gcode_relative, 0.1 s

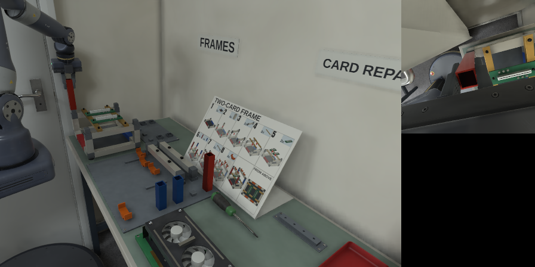R 374 247 243, 4 21 -98, 98 -21 0, 25. Base. Camera -63 -953 547, 68 61 -41, 68 -73 5

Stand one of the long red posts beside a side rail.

G91 G1 X0.5 Y0.2 Z-2.5 A0.0 B0.0 C0.0 S0.0
